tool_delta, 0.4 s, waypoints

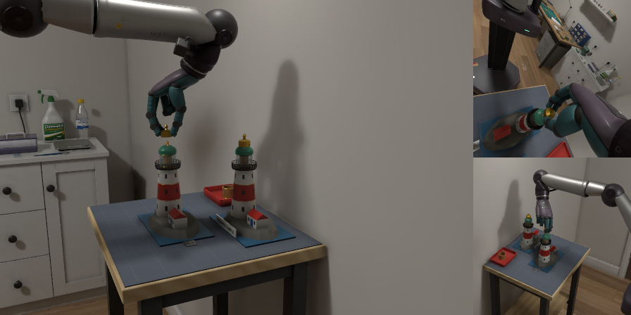R -148 137 891, -1 100 0, -92 -1 38, 17, tips 17 32 123, 24 64 125, 6 65 125, -10 43 56, -22 42 51. Base. Camera 346, 0 22 98, 100 -1 0

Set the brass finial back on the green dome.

R500499516500500500485t501510497i499494498m500495498r500500500l501500500 B500500500
